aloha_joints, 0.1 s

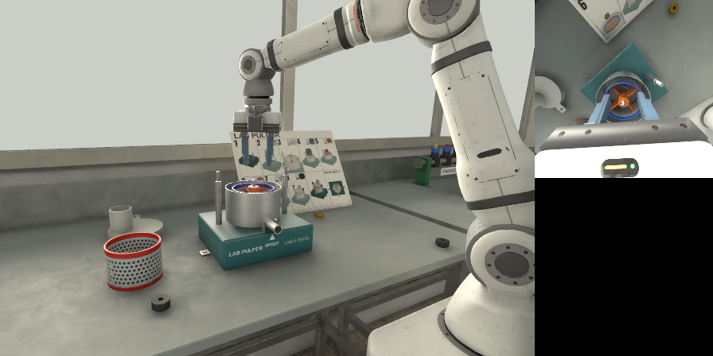R joints -28 15 90 -4 73 -115, 520 230 213, 6 -4 -100, -58 -82 0, 48. Torso joints 407. Camera -162 568 332, 86 -46 -21, -47 -88 2
[-0.492, 0.259, 1.572, -0.070, 1.276, -2.015, 0.43, 0.407]

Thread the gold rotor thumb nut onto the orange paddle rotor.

[-0.391, 0.291, 1.536, -0.059, 1.284, -2.128, 0.43, 0.407]
